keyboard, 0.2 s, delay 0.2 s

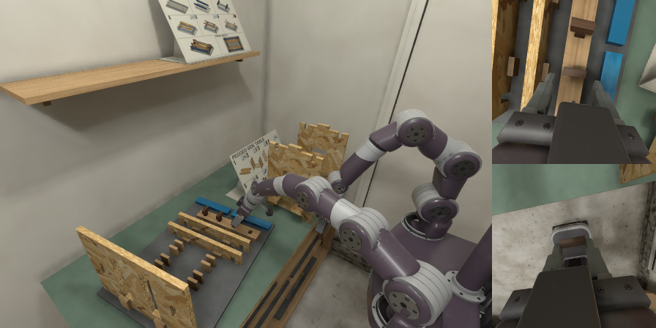R 300 729 725, -8 99 7, 61 0 80, 39. L -31 784 823, -39 90 20, 47 0 88, 62. Base. Camera 1678, 0 52 85, 100 0 0

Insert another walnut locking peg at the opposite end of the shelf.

R> x10 L> a2 f4 w1
